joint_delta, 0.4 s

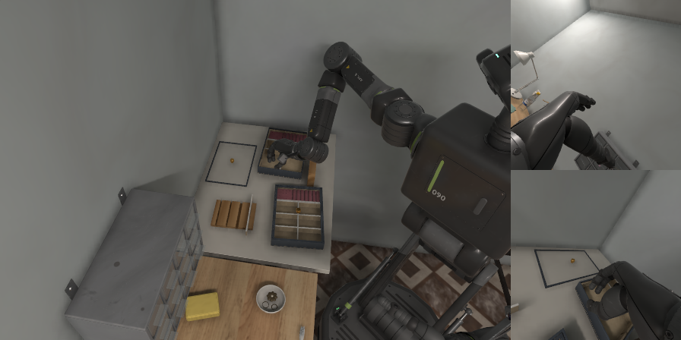R joints 80 111 -128 133 13 -89 148, 148 -574 92, 14 -27 -95, -14 -96 25, 17, tips 15 30 125, 24 63 125, 7 63 126, -10 40 66, -22 39 60. L joints 30 18 -10 121 38 -34 76, 510 96 480, 37 -92 15, -84 -40 -36, 96, tips 15 12 123, 21 -106 124, 4 -106 125, -13 -107 122, -28 -104 102. Torso joints 348. Camera 807 170 1075, -42 -55 -72, -79 61 0

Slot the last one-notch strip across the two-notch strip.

R486489546491437687329500t500500500i500500501m500500500r500500500l500500500 L498501499500500502499500 T501
